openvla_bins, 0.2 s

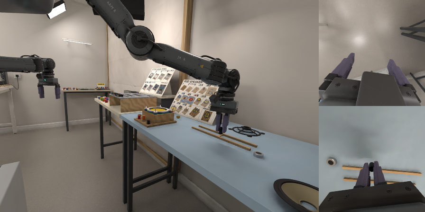R 260 96 607, -4 98 18, -77 -14 62, 15. L -719 -62 950, -4 98 18, 100 4 0, 94. Camera 1055, 4 -98 -18

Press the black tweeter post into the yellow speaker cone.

128 121 127 128 128 128 0 129 121 127 128 128 128 255
